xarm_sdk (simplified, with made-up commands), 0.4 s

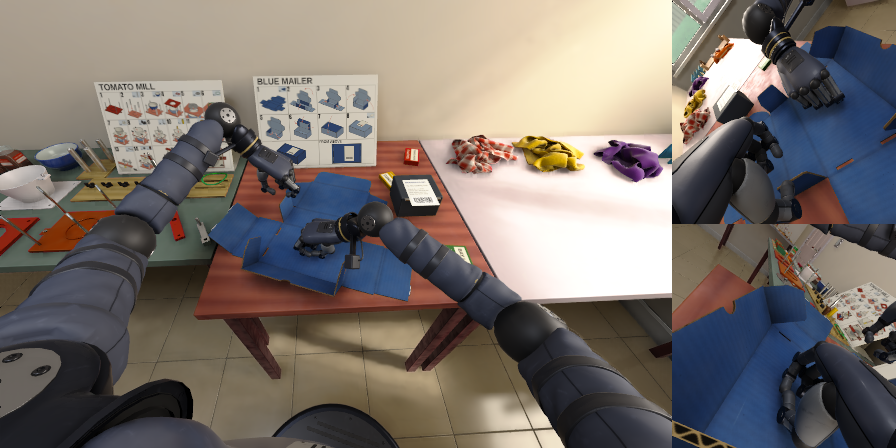R 473 190 -2, 1 24 -97, -2 97 24, 0, tips 14 42 103, 20 52 107, 6 44 67, -10 41 60, -22 40 54. L 578 304 91, 8 0 -100, -1 100 -1, 17, tips 17 -24 107, 17 -70 108, 7 -44 74, -10 -41 66, -21 -39 59. Base. Camera 122 20 523, 66 19 -72, 28 -96 0
right.set_servo_cartesian([472.8, 189.5, -1.8, 165.9, 0.9, -179.2])
right.set_gripper_position(0)
right.move_thumb(14.4, 41.9, 102.8)
right.move_index(20.4, 52.0, 106.9)
right.move_middle(6.3, 44.3, 67.0)
right.move_ring(-10.0, 41.4, 59.7)
right.move_little(-21.5, 40.1, 54.0)
left.set_servo_cartesian([577.6, 303.6, 90.7, -179.7, 4.8, -179.2])
left.set_gripper_position(152)
left.move_thumb(16.6, -24.4, 106.6)
left.move_index(17.2, -69.6, 107.6)
left.move_middle(6.5, -43.6, 74.1)
left.move_ring(-9.7, -40.7, 66.1)
left.move_little(-21.4, -39.2, 59.3)
base.move(0.0, 0.0, 0.0)

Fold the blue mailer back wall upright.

right.set_servo_cartesian([472.1, 189.0, -26.5, 165.1, -0.3, -178.9])
right.move_thumb(17.0, 40.0, 104.6)
right.move_index(20.4, 50.2, 106.7)
right.move_middle(6.3, 44.3, 67.3)
right.move_ring(-10.0, 41.3, 60.2)
right.move_little(-21.3, 40.2, 54.5)
left.set_servo_cartesian([605.1, 305.7, 46.7, -180.0, 5.9, -179.2])
left.set_gripper_position(155)
left.move_thumb(16.6, -24.1, 106.3)
left.move_index(17.2, -69.7, 107.6)
left.move_middle(6.5, -43.4, 73.7)
left.move_ring(-9.7, -40.8, 65.8)
left.move_little(-21.2, -39.3, 59.3)
